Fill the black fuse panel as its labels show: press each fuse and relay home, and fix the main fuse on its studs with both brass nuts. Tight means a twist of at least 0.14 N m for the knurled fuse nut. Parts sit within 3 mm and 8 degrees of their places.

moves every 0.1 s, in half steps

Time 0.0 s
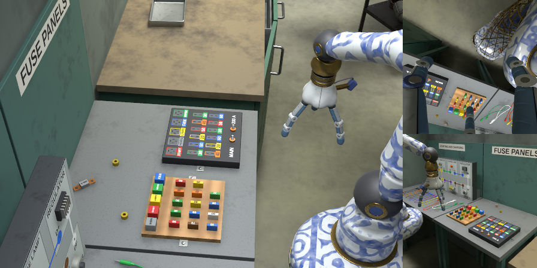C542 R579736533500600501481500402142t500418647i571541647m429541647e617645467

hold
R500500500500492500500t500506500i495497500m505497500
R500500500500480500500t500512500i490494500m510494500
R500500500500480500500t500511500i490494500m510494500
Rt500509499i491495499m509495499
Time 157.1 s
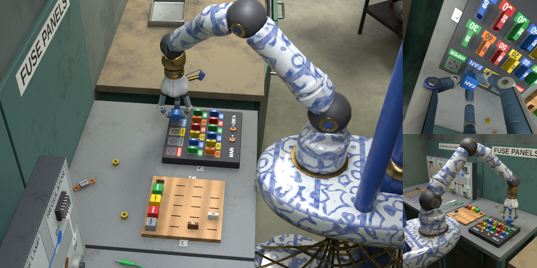C542 R484780596501600500492500400025t500481645i519510646m481510646e531668551

R502504499501498504500
R503506498502496506500
R503508498
R500508500501500502500
R500506500
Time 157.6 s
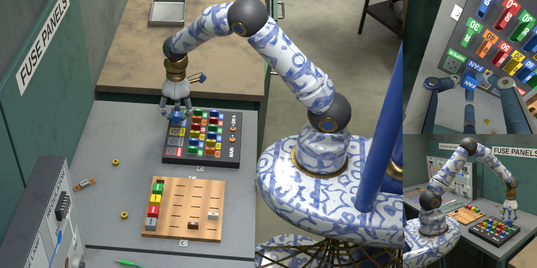C542 R485782595499600501494501400025t500481645i519510646m481510646e532668552

R501504502
hold
R500502500
hold
hold
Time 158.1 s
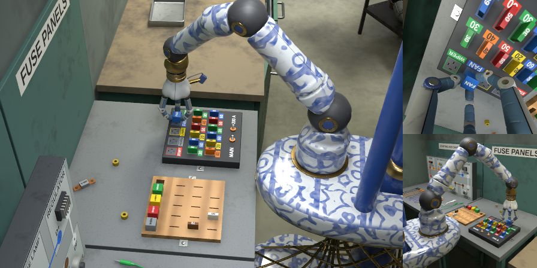C542 R485782595498600501494501400025t500481645i519510646m481510646e532668552

R500508500t500520489i472486482m528487483
R501516502t500527484i465482473m535482474
R500522503i464481472m536482473
R501526502t500522487e486514500
R499528498t500520488i464482472
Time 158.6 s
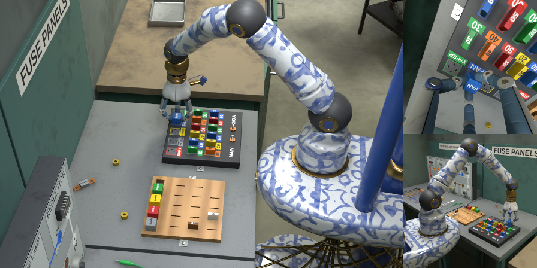C542 R485784596498600501493501400020t500487643i518508645m481509645e530669552

R499530498t500521487i465482474m534482475
R500524497
R501522494
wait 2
R500512493
R500504493
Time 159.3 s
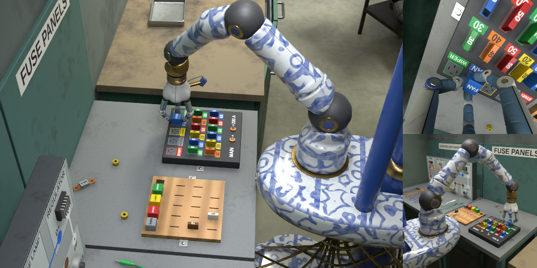C542 R485785597498600501493501400018t500488642i518506644m481506644e529670552

R500500493
R501498494
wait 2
Rt500511494i481491490m519492490
R500498493t500501500i499500500m501500500
Rt500499500i501500500m499500500
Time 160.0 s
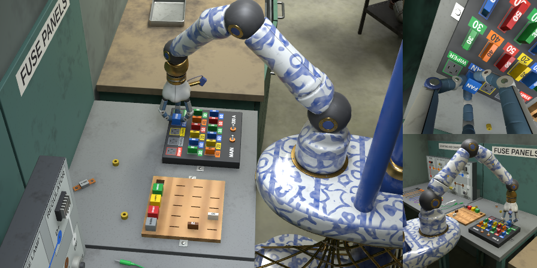C542 R485785596498600501494501400021t500485643i520506645m480506645e530670552

Rt500499500i501501500m499501500
Rt500499499i501502499m499502499
Rt500499499m499502499
Rt500499499i502503500m498502500
Ri501502500
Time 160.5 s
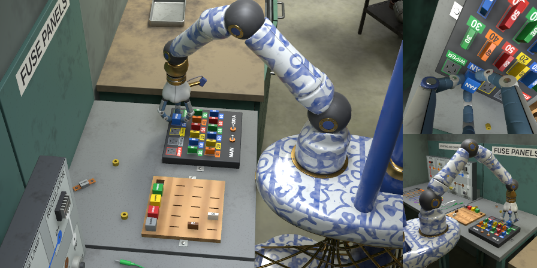C542 R485785596498600501494501400028t500481643i522508645m478508645e530669552

Ri501501500m500501500
Rt500501499
R500500497m501500500
Rt500502499
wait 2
R500494500t500503499
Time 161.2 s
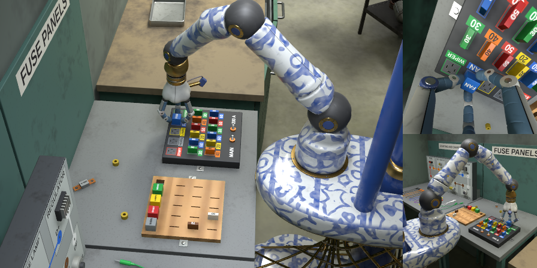C542 R485785596499600501494501400028t500481643i522508645m478508645e530669552

R500484500
R500470493
R498458484t500503499
R495458462t500496501i502503501m498503501
R490466434t500491503i503504501m497505501
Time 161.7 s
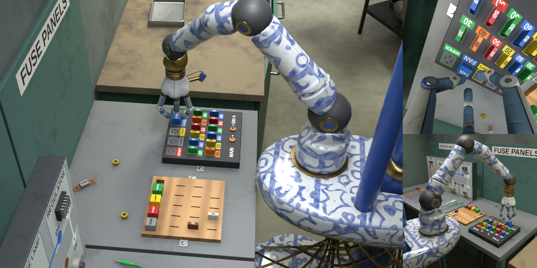C542 R484776590498600501493501400030t500481643i523510645m477510645e534665548

R486478412t500490504i503505502
R484490398499500498500t500493503m498504501e509486444
R484498391t500496502
R483500390499500498500i501502500
R485500393t500498500
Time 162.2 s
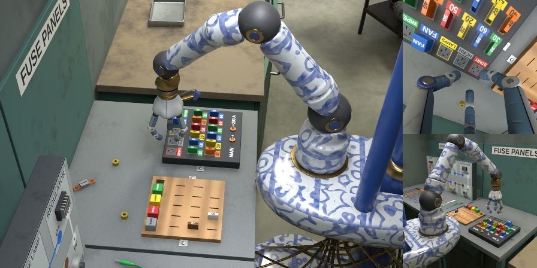C542 R480774562499600501493501400041t500472647i525514647m475514646e537661535

R485500393499500498500
R484500391
R484500391e501506450
R483502394499500498500e500510451
R485506396e498512455
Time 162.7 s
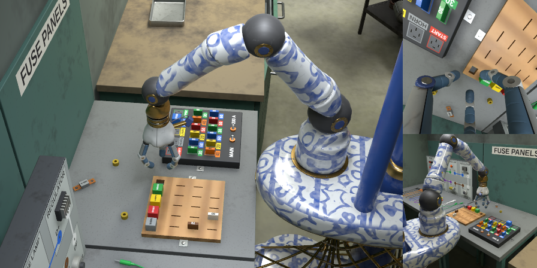C542 R475775533500600501493501400043t500470646i526515646m475514646e538662522

R487516416497500500500e492514464
R491526443
R496530471
R499526491
R500518500
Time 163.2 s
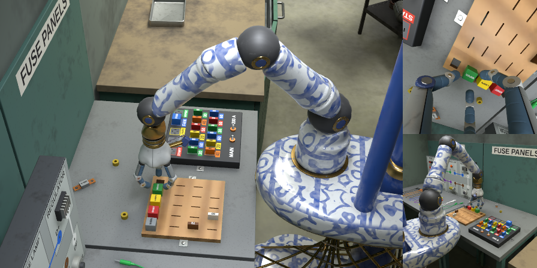C542 R474781522501600499493499400043t500470646i526515646m475514646e535666515

R500512500
R500506500
hold
hold
R500508500
R500518500
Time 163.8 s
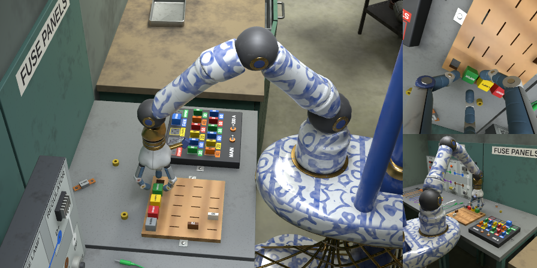C542 R474783522500600499493499400043t500470646i526515646m475514646e534666515

R500522500
R500518500t500502500i498499500m502499500
R500516500t500508500i493496500m507496500
R500512500t500502500i499499500m501499500
Rt500506498i492495497m508496497
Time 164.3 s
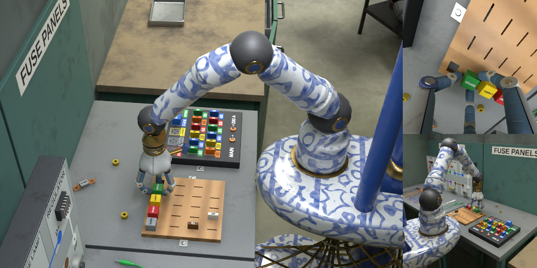C542 R473788522500600499493499400034t500475646i522513647m479512646e532669515

Rt500503500i497498500m503499500
Rm503499501
Rt500502501i502502501m498502501
Rt500501500i498500499m502499499
Rt500506498i490495496m509495496
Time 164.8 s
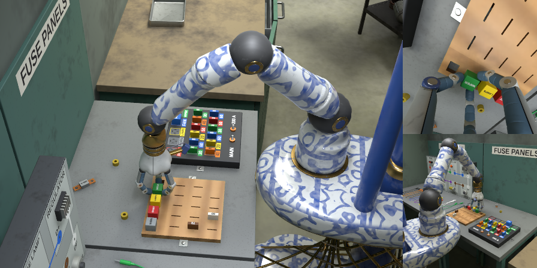C542 R473788522500600499493499400031t500479646i522512647m479512647e532669515

R500490500t500511495i483491492m517491492
R501476502t500513493i481489490m519490490
R501456502t500512494i482491491
R502440506
R502436520
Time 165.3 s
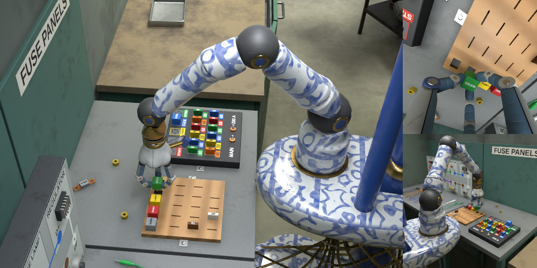C542 R474779522500600499493499400025t500481645i520510646m481510646e536665516

R505446541i482491491
R508468563e515484524
R511484585e505490528
R514496598
R514500606
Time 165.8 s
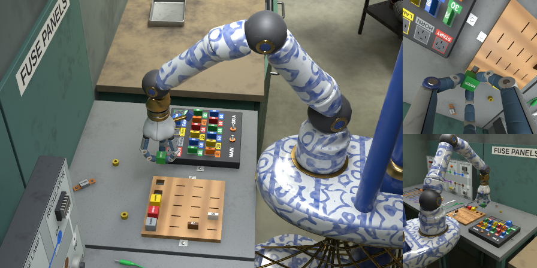C542 R476771541500600499493499400025t500481645i520510646m481510646e539660524

R515500607
R515498607
R515498607
R515500607
R515500607e487512541
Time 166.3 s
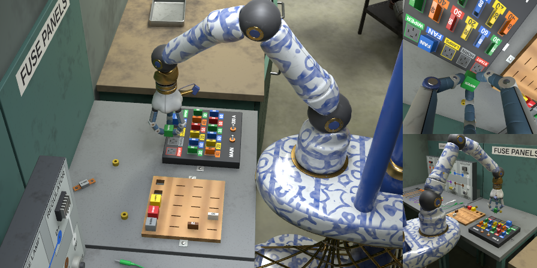C542 R480771570500600499493499400025t500481645i519510646m481510646e537661538

R515500607
R514500606
R515500607
R514504598
R512510590
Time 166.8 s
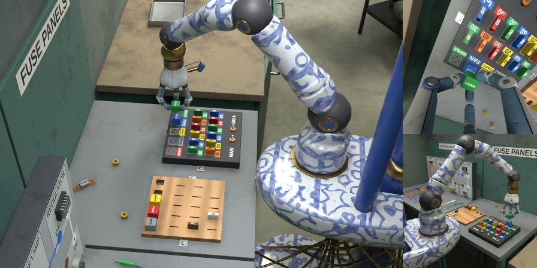C542 R484772598501600499493499400025t500481645i519510646m481510646e534666551

R508522560
R506534535501502502500
R502532513t500510496i481492491e485516506
R500522503
R500514500
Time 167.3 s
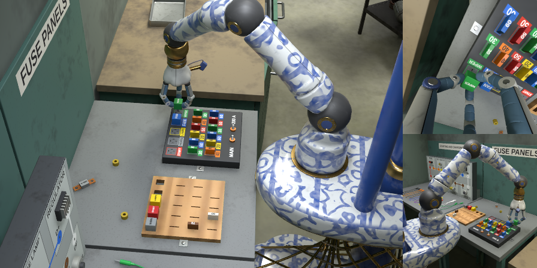C542 R485779607500600499493499400025t500481645i519510646m481510646e530671557

R500508500
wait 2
Rm519492490
hold
R502500499
R502504496501500502500
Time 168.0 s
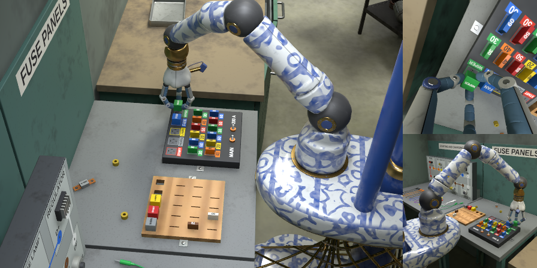C542 R485780607500600500493500400025t500481645i519510646m481510646e530671557

R501508494502498503500
R500508497
R502506499
R500506500
R500504500
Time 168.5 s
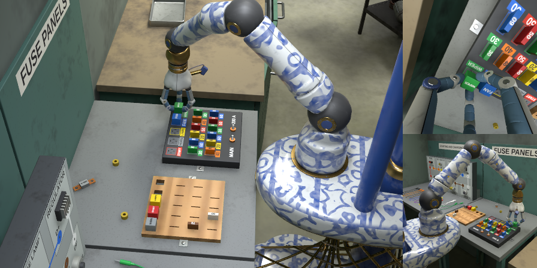C542 R486782606499600501494500400025t500481645i519510646m481510646e530671557

R500502500
hold
hold
R500496500m519493491
R500490500
R500490500
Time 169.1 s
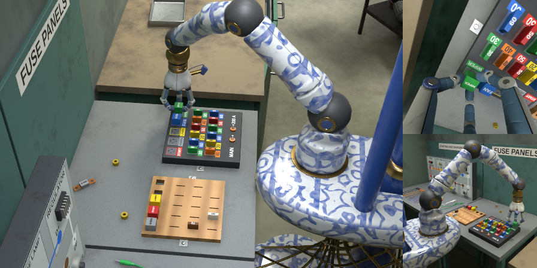C542 R486781606499600500494500400025t500481645i519510646m481510646e530671557

R500494500
hold
hold
R500498503498502501500
R500500503
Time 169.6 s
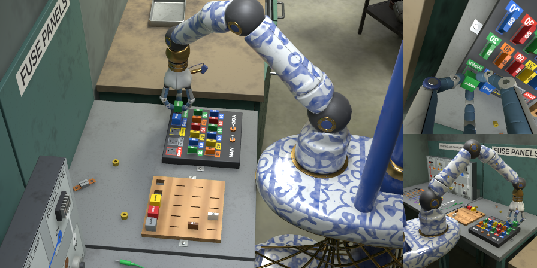C542 R485780607498600500493500400025t500481645i519510646m481510646e530670557

R500504500498502501500
R500506500
R500506500
R500504500
hold
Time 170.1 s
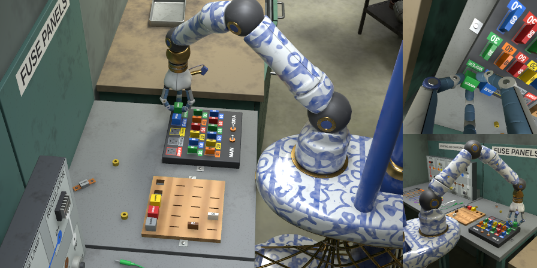C542 R485782607498600500492499400025t500481645i519510646m481510646e530671558

hold
R500494500
R500490500
R500490500
hold
R500498500
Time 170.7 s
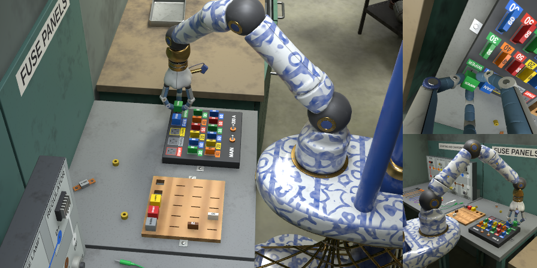C542 R485780607498600500492499400025t500481645i519510646m481510646e531670557

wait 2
R500502500
R500504500
R500506500
R500506500
R500506500
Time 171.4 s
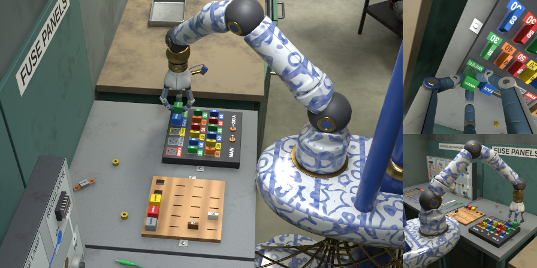C542 R485782607498600499492499400025t500481645i519510646m481510646e530671558

R500504500
hold
Ri480492490m520493490
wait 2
R501508502t500517492i472487483m528488483
R501516504t500522487i466483475m534484476
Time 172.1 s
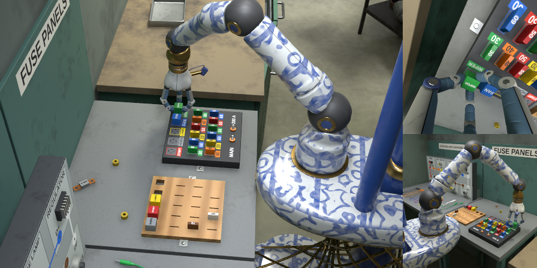C542 R486783607498600500492499400024t500482645i519510645m482510645e530671558

R501520504t500522487i465483475m534483475
R501524504m534483475
R501528504
R500528500t500516491i465485475
R500522500t500518489i467483477m532483477
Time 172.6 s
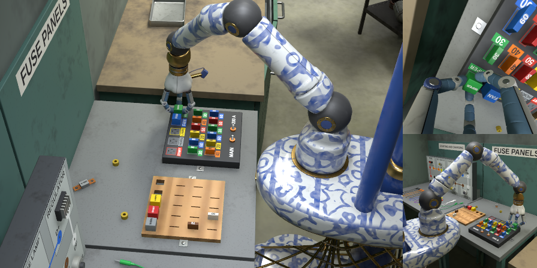C542 R485786608497600500492499400020t500486642i519508644m482509644e529673560

hold
hold
hold
R499510496
R499502496
R500500497
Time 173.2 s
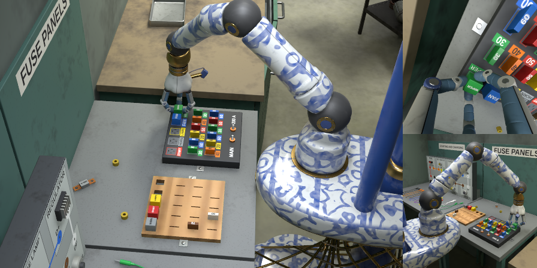C542 R485786608498600500492499400019t500487641i519506644m482507644e529673560

R500498497
hold
R500498497
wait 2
Rt500509496i482492491m518492491
Rt500500499i499500500m501500500
Rt500499500i501500500m499500500
Rt500499500i501501500m499501500
Rt500499500i501501500m499501500
Rm499501499
Rt500499499i500501499m500501499
hold
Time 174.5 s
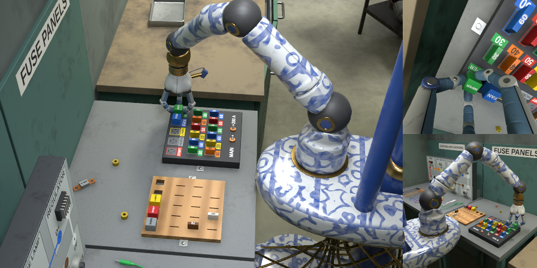C542 R486785608498600499492499400026t500483642i522507645m479508644e529673559

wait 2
R500498500
Rt500501500
R500494500
R500484500
R499470496
R500458486
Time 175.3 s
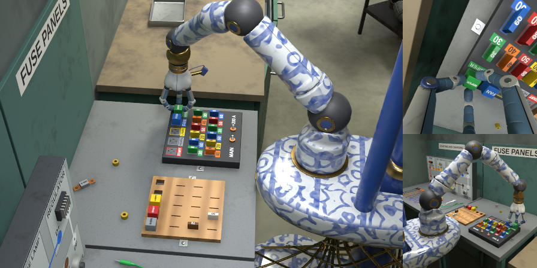C542 R485782607498600500492499400026t500483642i522508644m479509644e530671559

R496458463t500499500i502501500m498501500e513474464
R491466435t500493502i503504501m497503501
R488478410t500491504i503505502m496505502
R487490399t500491504i502505502
R486496394500500497500t500494503m498503501
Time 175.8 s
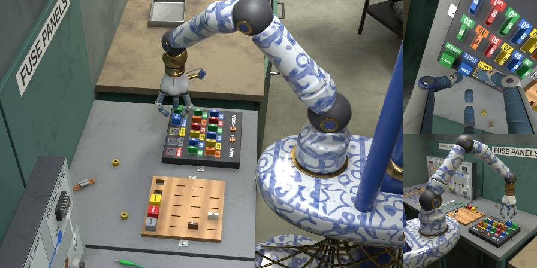C542 R483775589497600500492500400037t500475645i524512646m476513646e535664547

R486500394t500496502i501502501m499502501
R487500392e508490445
R486500394499498498500e508494445
R485500393t500499500
R485500393
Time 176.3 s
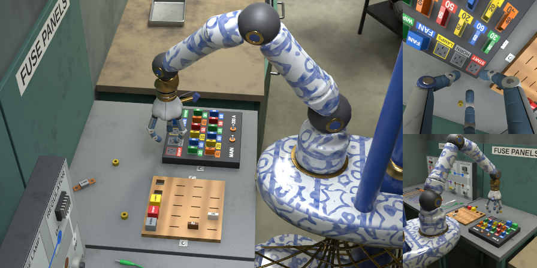C542 R479775560499600500493500400042t500471647i525514647m475515647e537661532

R486500394
R486500394499500498500
R485500393
R486500394e503508449
R487502396
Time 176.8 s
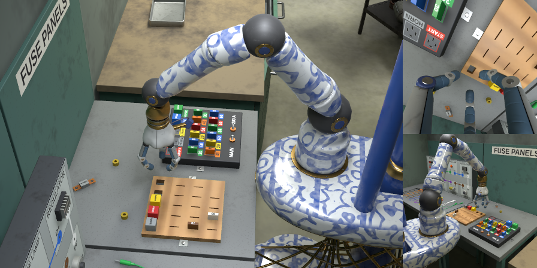C542 R475775531500600500493500400042t500471647i525514647m475515647e538662520

R487506396
R489514415
R493522441
R496526471
R497524490
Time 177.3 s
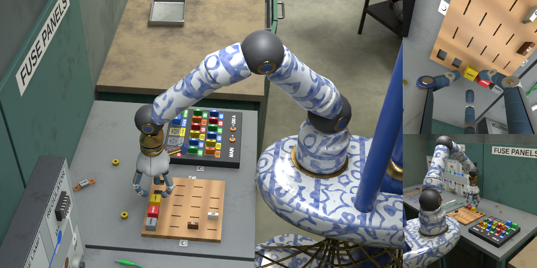C542 R473779512500600500493500400042t500471647i525514647m475515647e537666511

R499518498
R501512502
R501506502
hold
hold
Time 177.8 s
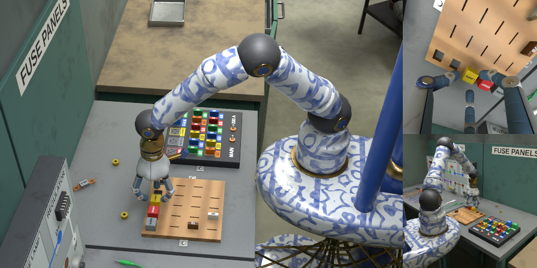C542 R473782512500600499493499400042t500471647i525514647m475515647e535667511

hold
R500506500
R500512500500498497500
R500518500
R500518500500500500500t500503500i497499500m503498500
R500514500t500509500i495498500m505497500
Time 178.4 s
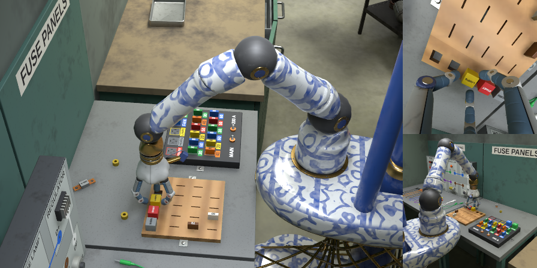C542 R473785512501600500494500400041t500471647i525514647m475514647e533669510

R500510500t500505500i495497500
Rt500506500i495497500m505497500
Rt500504500i495497500m505497500
Rt500502499i497498499m503499499
Rt500506497i491495496m509495496
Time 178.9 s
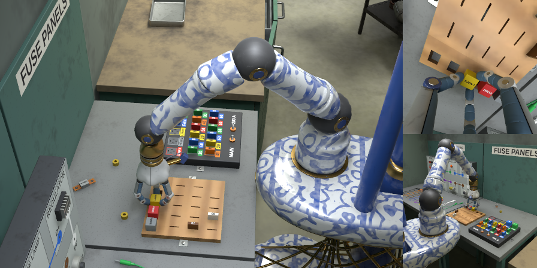C542 R473787512501600499493500400029t500479647i520511648m480511647e533670510

Rt500512494i484491491m516491491
Rt500514493i481490489m519490489
R501490502
R501476502
R500456503m518491491
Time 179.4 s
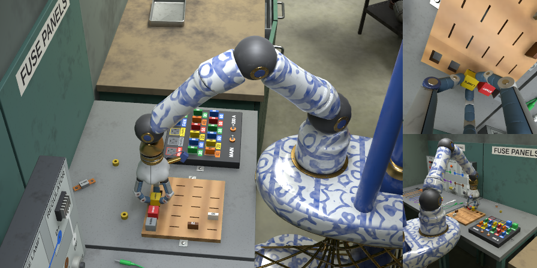C542 R473785512501600499493500400025t500481645i519510646m481510646e534669511

R499442506t500512495e527476503
R504440519e527474507
R507448537
R509466565
R511486585
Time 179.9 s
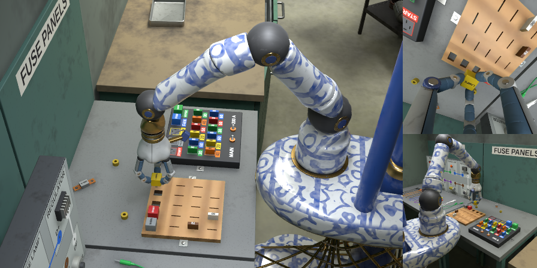C542 R474771520500600499493499400025t500481645i519510646m481510646e540662515

R514496598
R515498604
R515500604
R515500604e495498538
R517500606e494500536
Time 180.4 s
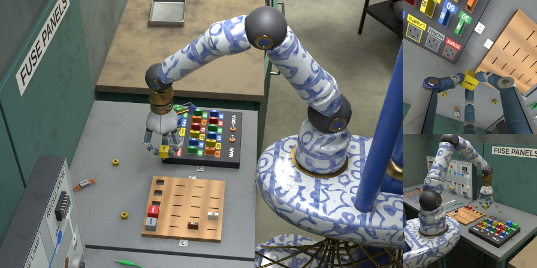C542 R478771548500600499494499400025t500481646i519510646m481510646e540660527

R515500604i481492491m518492491e492502540
R515500607e490504544
R514500606e490508544
R514504598e489510543
R514510588e487512541
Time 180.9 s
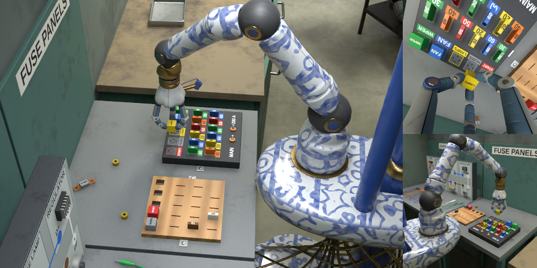C542 R482771575501600499493499400025t500481645i519510646m481510646e537661539

R510522562e485514530
R506530533e483516517
R501528512
R500522503
R500514500
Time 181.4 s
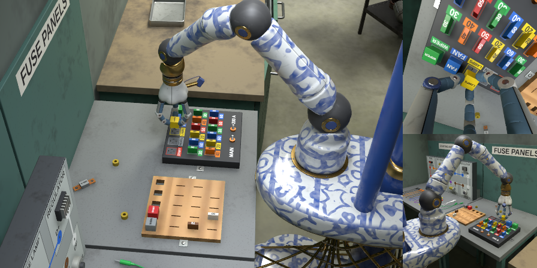C542 R483778585501600500494500400025t500481645i519510646m481510646e533665544

R502508499
hold
hold
hold
R499504498497500502500
R500508497495500503500
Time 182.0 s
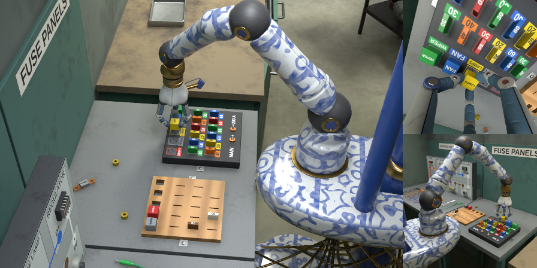C542 R483779584500600499494499400025t500481645i519510646m481510646e532666545

R502510499
R502508499
R500506497
R500504500i480492490m519493491
R500504500
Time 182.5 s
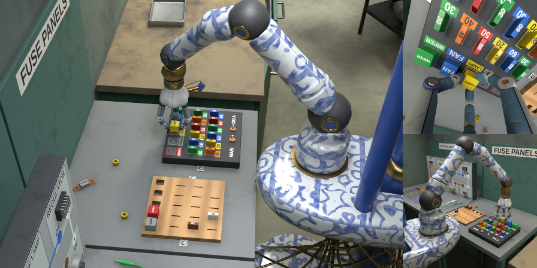C542 R484781584499600498494498400025t500481645i519510646m481510646e532666546

hold
hold
R500508500
R500514500
R500514500
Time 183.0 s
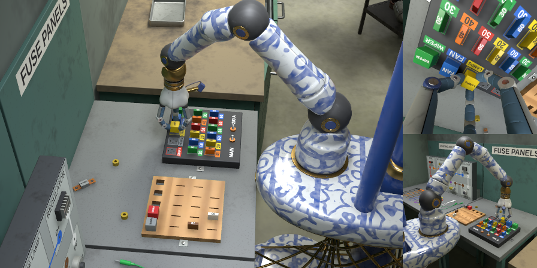C542 R484782584499600498494498400025t500482645i519511646m481511646e531666546

Rt500508497i485493493m515494494
R500506500t500502499i495498498m505498498
R500502500t500499500i501500500m499500500
R500500497t500498500i501501500
R500496497t500498500i501501500m499501500
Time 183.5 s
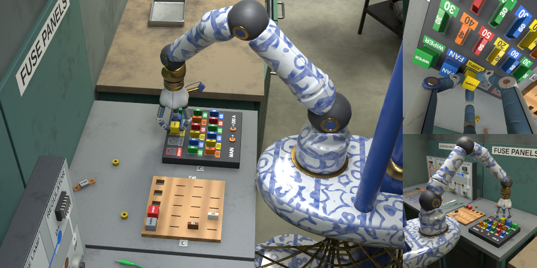C542 R484782584499600498494498400028t500480645i521511646m479511646e532666546

R500490500502502499500t500498500i501501500m499501500
R500482500503502498500i497499499m503499499
R499478498503500498500t500506499i489494496m510495496
R499480498t500512496i482490492m517491492
R498488501t500513495i483491491m517491492
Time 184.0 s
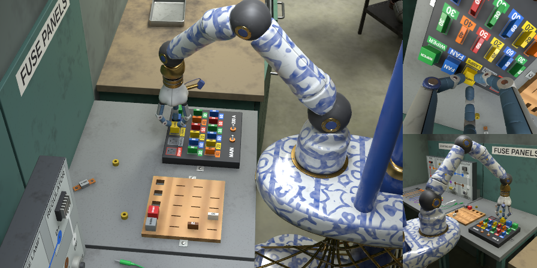C542 R484778584500600500493500400014t500484644i512507643m487507643e533665544

Rt500510496i488493494m513493494
Rt500506498i493496497
Rt500494505i506505507m493504507
Rt500495505i505504506m494504506
Rt500497504i503503505m496503505
